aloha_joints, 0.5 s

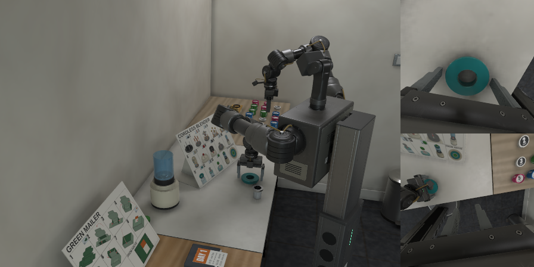R joints 139 42 -125 121 -73 30 -43, 442 -311 325, 0 0 -100, 44 -90 0, 36. L joints 90 -17 -118 91 -62 0 -49, 393 -80 21, 0 0 -100, -92 -40 0, 110. Torso joints 745. Base. Camera -527 1480 1092, 57 -71 -42, -78 -63 0
[1.575, -0.291, -2.061, 1.582, -1.078, -0.001, -0.861, 1.00, 2.426, 0.728, -2.176, 2.112, -1.269, 0.523, -0.756, 0.33, 0.745, 0.000, 0.000, 0.000]

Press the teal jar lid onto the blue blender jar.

[1.572, -0.292, -2.062, 1.581, -1.077, -0.003, -0.862, 0.65, 2.424, 0.729, -2.177, 2.114, -1.268, 0.521, -0.755, 0.33, 0.745, 0.000, 0.000, 0.000]
